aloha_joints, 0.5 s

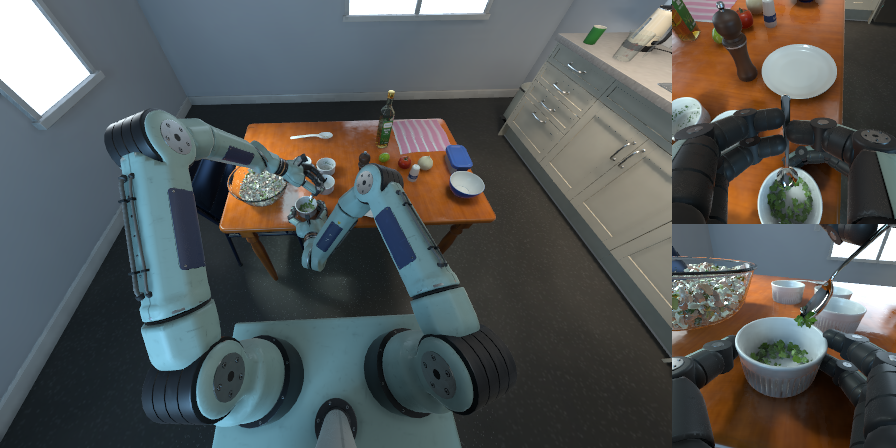R joints -13 85 13 106 48 -107 93, 677 91 782, 97 14 -21, 14 -99 0, 85, tips 0 -57 176, 15 51 178, -15 49 178. L joints -1 51 -3 90 39 45 -40, 704 22 897, 19 -72 -66, -97 -26 0, 0, tips 0 13 158, 15 -8 160, -15 -8 160. Torso joints 501. Camera 41 -4 1576, 57 -3 -82, -5 -100 0
[-0.023, 0.888, -0.054, 1.566, 0.687, 0.789, -0.700, 0.00, 0.000, 0.013, 0.158, 0.015, -0.008, 0.160, -0.015, -0.008, 0.160, -0.227, 1.479, 0.223, 1.846, 0.833, -1.876, 1.631, 0.56, 0.000, -0.057, 0.176, 0.015, 0.051, 0.178, -0.015, 0.049, 0.178, 0.501]

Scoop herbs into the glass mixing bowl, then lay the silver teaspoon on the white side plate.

[0.186, 1.011, 0.080, 1.506, 0.750, 0.869, -0.935, 0.00, 0.000, 0.010, 0.157, 0.015, -0.005, 0.158, -0.015, -0.007, 0.159, -0.227, 1.479, 0.223, 1.847, 0.833, -1.878, 1.632, 0.46, 0.000, -0.047, 0.176, 0.015, 0.044, 0.177, -0.015, 0.042, 0.177, 0.501]
